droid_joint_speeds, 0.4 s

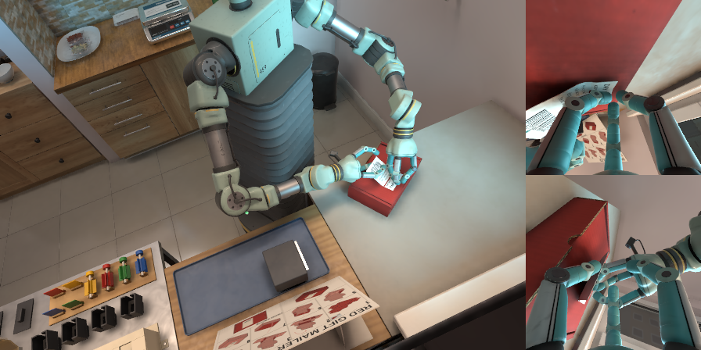R joints 37 37 -76 101 0 -7 72, 501 10 910, 51 82 -26, 44 1 90, 43, tips 0 -29 147, 26 15 146, -26 15 147. L joints 54 23 -70 81 78 -61 -77, 590 7 872, 30 -51 -81, 82 57 -5, 8, tips 0 13 147, 9 -6 145, -11 -6 147. Torso joints 461. Base. Camera 672 -642 1802, -44 37 -82, 79 59 -16

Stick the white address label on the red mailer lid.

[0.00, 0.00, 0.00, -0.01, 0.00, 0.00, 0.00, 0.69, 0.000, 0.000, 0.000, 0.000, 0.000, 0.000, 0.000, 0.000, 0.000, 0.00, 0.00, 0.00, -0.01, 0.00, 0.00, -0.01, 0.92, 0.000, 0.000, 0.000, 0.003, -0.001, 0.002, 0.000, 0.000, 0.000, 0.000, 0.000, 0.000, 0.000]
